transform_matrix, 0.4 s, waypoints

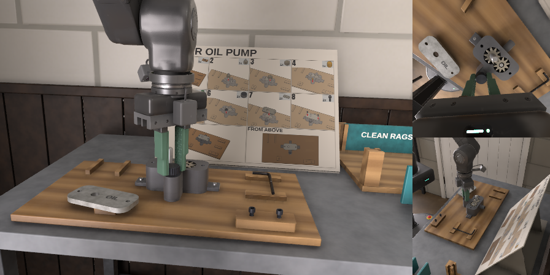R 519 19 75, 0 0 -100, 87 -49 0, 24. Camera 33 -207 272, 91 31 -27, 33 -94 3
matrix: 0.488 0.873 0.001 0.519 0.873 -0.488 0.002 0.019 0.002 0.000 -1.000 0.075; gripper: 0.024

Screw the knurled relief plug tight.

matrix: 0.923 0.385 0.000 0.518 0.385 -0.923 0.000 0.018 0.001 0.000 -1.000 0.075; gripper: 0.039
